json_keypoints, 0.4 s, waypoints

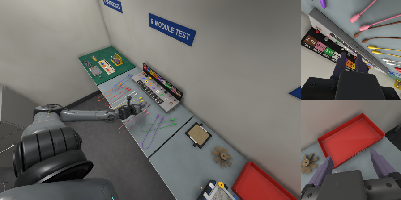R 454 -431 225, 68 -30 -67, -41 -91 0, 94. L 438 438 100, 83 15 -54, -40 84 -37, 25. Base. Head 50 55. Camera 206 56 799, 37 45 -82, 77 -64 0
{"right": {"points": [372.5, -394.3, 306.0, 476.8, -378.7, 225.3, 430.4, -482.9, 225.7]}, "left": {"points": [339.2, 419.3, 165.1, 429.6, 456.6, 92.1, 447.4, 419.1, 108.5]}, "base": [0.0, 0.0, 0.000], "head": [0.881, 0.956]}

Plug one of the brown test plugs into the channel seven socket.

{"right": {"points": [372.5, -394.6, 306.0, 476.8, -378.9, 225.3, 430.5, -483.0, 225.6]}, "left": {"points": [348.4, 404.8, 115.9, 443.9, 452.0, 56.1, 454.8, 408.7, 56.1]}, "base": [0.1, -0.1, 0.000]}
